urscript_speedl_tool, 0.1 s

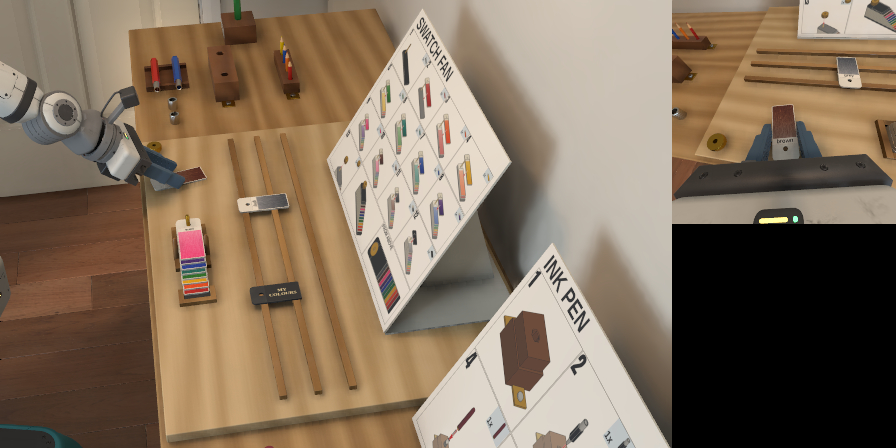R -264 971 1381, 69 66 30, 40 0 -92, 35. Camera 1003, 0 61 79, 100 0 0

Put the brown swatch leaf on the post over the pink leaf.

speedl(in_tool([0.028, 0.008, -0.036, -0.07, 0.00, 0.06]), a=5)
rq_move(198)
